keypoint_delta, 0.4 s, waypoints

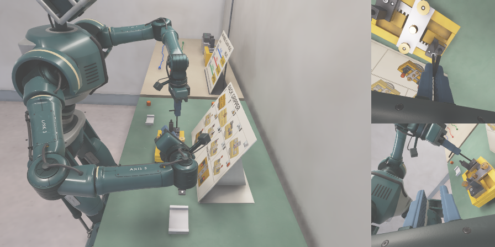R -31 464 692, -24 9 97, 70 71 10, 23. L -9 537 951, 1 100 2, -30 -1 95, 4. Base. Camera 705, 2 53 85, 100 -5 0

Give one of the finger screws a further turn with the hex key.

R500500500 L499502500512500495491500503
